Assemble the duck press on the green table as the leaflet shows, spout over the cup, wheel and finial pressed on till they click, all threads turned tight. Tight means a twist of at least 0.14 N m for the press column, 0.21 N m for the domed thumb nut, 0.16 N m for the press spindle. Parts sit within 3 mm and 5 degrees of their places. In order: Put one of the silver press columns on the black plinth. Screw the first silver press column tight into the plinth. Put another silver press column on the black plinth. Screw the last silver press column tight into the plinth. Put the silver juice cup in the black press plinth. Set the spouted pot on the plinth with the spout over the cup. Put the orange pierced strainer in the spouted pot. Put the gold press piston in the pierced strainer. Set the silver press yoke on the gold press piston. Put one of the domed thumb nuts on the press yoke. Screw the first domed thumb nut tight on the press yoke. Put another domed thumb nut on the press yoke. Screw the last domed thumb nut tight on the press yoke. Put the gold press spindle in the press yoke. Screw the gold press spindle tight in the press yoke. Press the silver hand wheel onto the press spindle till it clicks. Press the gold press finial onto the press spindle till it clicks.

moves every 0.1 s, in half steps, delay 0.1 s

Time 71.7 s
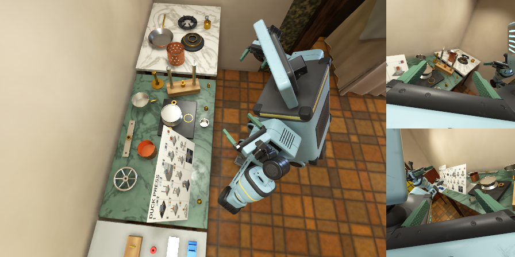C568 R573677415441512420425527560110e622736495 L544658325447514584584493554110e545718253

hold
R500496500 L500496500
R502486500e507482505 L502486498e500488500
R502474498e515468507 L502474498e500476502
R502464498e517456505 L502464500e502466502
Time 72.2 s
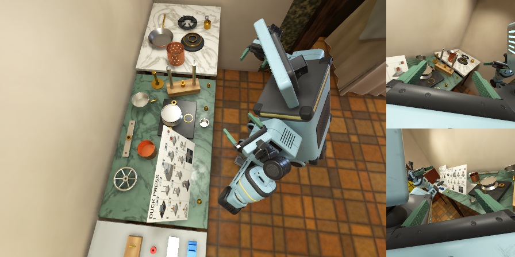C568 R574674415441512420425527560110e622734495 L544656324447514584584493554110e545717253

R500456500e511450504 L502456500e502456498
R500446500e505442505 L500446500e505448493
R500448500e505444505 L500448500e505450495
R500454500502500502500e508452501 L500456500500500502500e502458498
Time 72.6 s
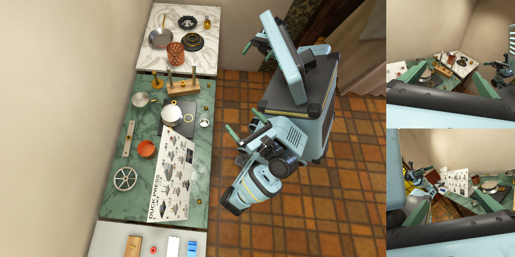C568 R574663415441512420425527560110e625723496 L544645324447514584584493554110e546707252

R500458500e510456500 L500460500e502462500
R500456500e508454501 L500456500e502458498
R500460500e508456501 L500458500502500500500e502460498
R500460500e508458501 L500460500e504462499
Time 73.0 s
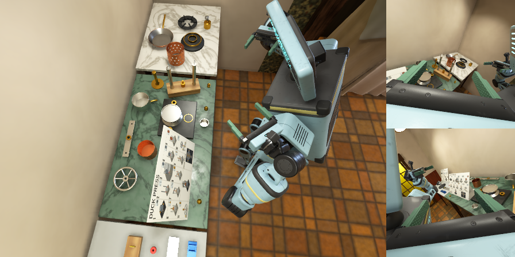C568 R574654415441512420424526560110e626712497 L545636324447514584584493554110e546697251

R500460500e508458499 L500460500e502460498
R500460500e510458500 L502460498e502460500
R500458500e510456500 L502460498e502460500
R500458500e512456500 L500460500e502460500
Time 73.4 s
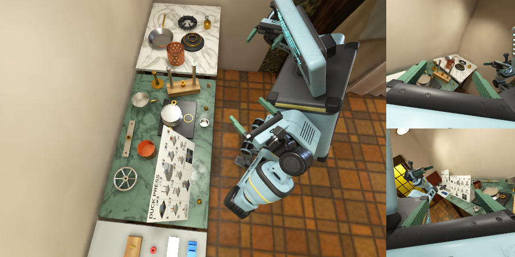C568 R574644415441512420424526560110e629700497 L545626324447513584584493554110e547686251

R500460500e514458498 L498460502e502460500
R500462500e516458499 L498460502e502462502
R500468502e521462497 L500468500e501468504
R498478502498500498500e523472496 L498480502498500498500e499478508
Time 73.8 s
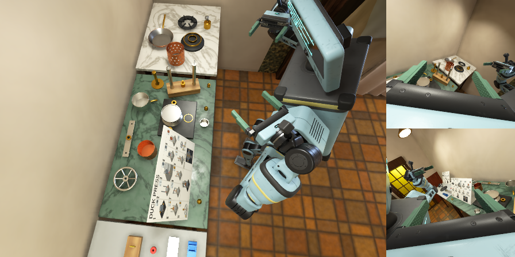C568 R574636415441512420424526560110e631693496 L544618324447513584584493554110e547680251

R496492501e516486499
R498502502 L498498502
R500502500
L500496498
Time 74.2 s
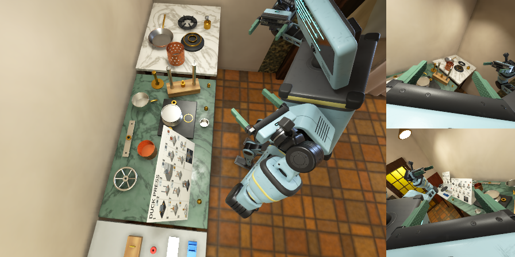C568 R573635416441512420425527560110e635689496 L544616325447514584584492554110e547677252

hold
hold
R498502510502506498500
R498506524507514497496
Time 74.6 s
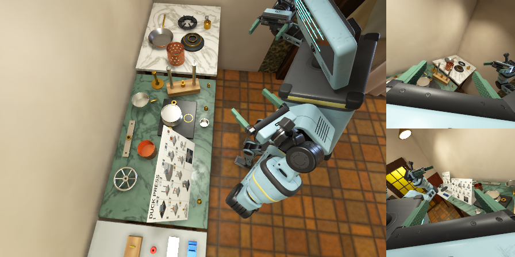C568 R573635416439513421426527562110e635689496 L544616325447514584584492554110e547677252

R499514551515528492500
R499522577524542488493
R497528599528554480500
R499532613528560476496
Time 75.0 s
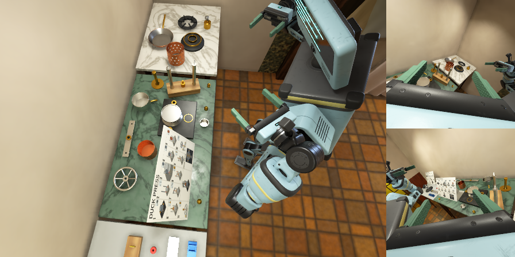C568 R573639429424527440445522580102e644683501 L544616325447514584584492554110e547677252

R502534620527564472500
R504534618524564468496
R506532619518564465500
R508532619515564462497
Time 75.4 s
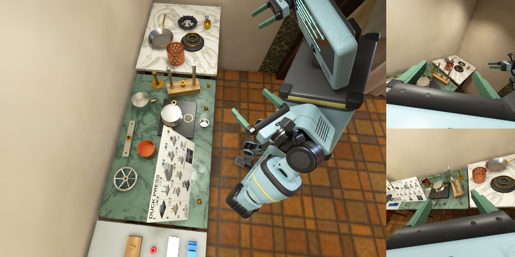C568 R574646455416553487492512599094e657669506 L544616325447514584584493554110e547677252

R511530612510562463500
R513526600506558465500e491460503
R512520575503544472500e500456500
R508514548501528482500e506464499
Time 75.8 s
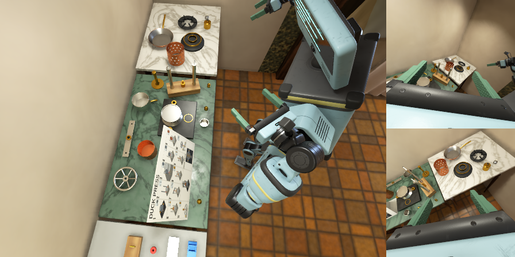C568 R577653480438574526541502591091e657658507 L544616325447514584584492554110e547677252

R504508525500514490500e504484501
Re500494500
hold
hold
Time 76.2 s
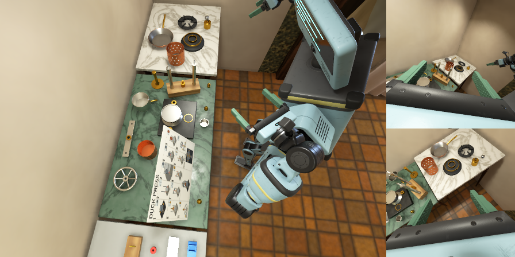C568 R578654483443577530546500589091e658656507 L544616325447514584584492554110e547677252

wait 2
B501501502
B505503509
B511508521
B519514535
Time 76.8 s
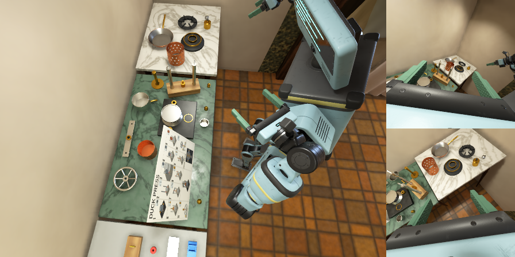C568 R576654482442576529545500589091e655656507 L544616323446514583583493555110e547677251

B525519548
B530524558
B534527565
B537529570
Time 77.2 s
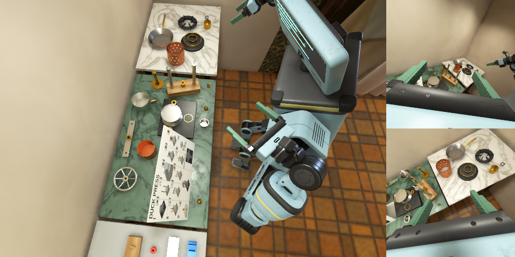C568 R542654467439576519530500595091e610656503 L536616305434514573573493568110e552677232

B538530573
B538531574
B536530572
B534528567
